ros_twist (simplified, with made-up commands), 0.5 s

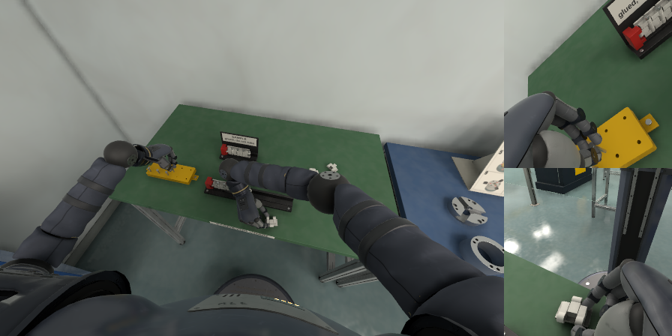R 370 -14 16, 4 -58 -81, -100 -8 1, 10, tips 15 30 125, 15 65 125, 6 44 72, -10 40 63, -21 39 57. L 502 363 90, 2 4 -100, -99 12 -2, 0, tips 16 -41 125, 24 -57 125, 6 -52 125, -10 -41 60, -22 -40 55. Base. Head 7 54. Camera 123 9 651, 59 7 -81, 12 -99 0

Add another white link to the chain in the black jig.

right_twist: {linear: {x: 0.000, y: 0.001, z: 0.055}, angular: {x: 0.00, y: 0.00, z: 0.00}}
right_gripper: {position: 0.000}
right_thumb: {thumb_x: -0.002, thumb_y: -0.010, thumb_z: 0.003}
right_index: {index_x: -0.002, index_y: 0.009, index_z: 0.003}
right_middle: {middle_x: 0.000, middle_y: 0.001, middle_z: -0.008}
right_ring: {ring_x: 0.000, ring_y: 0.002, ring_z: -0.006}
right_little: {little_x: 0.000, little_y: 0.002, little_z: -0.003}
left_twist: {linear: {x: 0.000, y: 0.000, z: 0.000}, angular: {x: 0.00, y: 0.00, z: 0.00}}
left_gripper: {position: 0.000}
left_thumb: {thumb_x: 0.002, thumb_y: -0.002, thumb_z: -0.001}
left_index: {index_x: 0.000, index_y: 0.000, index_z: 0.000}
left_middle: {middle_x: 0.000, middle_y: 0.000, middle_z: 0.000}
left_ring: {ring_x: 0.000, ring_y: 0.000, ring_z: 0.000}
left_little: {little_x: 0.000, little_y: 0.000, little_z: 0.000}
cmd_vel: {linear: {x: 0.000, y: 0.000}, angular: {z: 0.000}}
head: {pan: 0.00, tilt: 0.00}
